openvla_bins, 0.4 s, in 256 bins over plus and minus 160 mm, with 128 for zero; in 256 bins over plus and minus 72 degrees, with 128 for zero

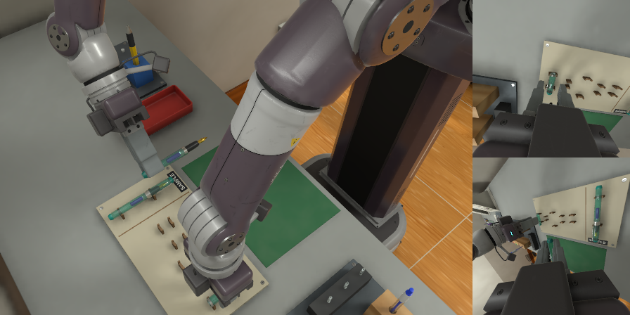R -133 14 689, 42 86 28, -44 -7 89, 11. L -25 199 673, 0 58 81, -61 -64 46, 30. Base. Camera 721, 0 -58 -81

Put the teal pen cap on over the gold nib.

128 128 128 128 128 128 1 128 139 144 128 128 128 80 128 128 128
